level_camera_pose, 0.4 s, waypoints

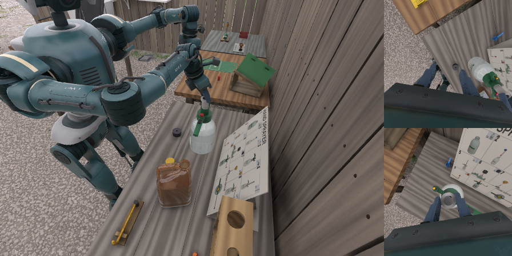R 71 441 672, 38 91 18, 43 0 -90, 35. L -2 404 912, -1 100 -1, 58 0 -82, 56. Base. Camera 746, 2 68 74, 100 -3 0
R518610418538591518543500410035 L499601478499600499558500418056 B500500500

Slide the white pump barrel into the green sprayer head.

R518618418538591517543499410031
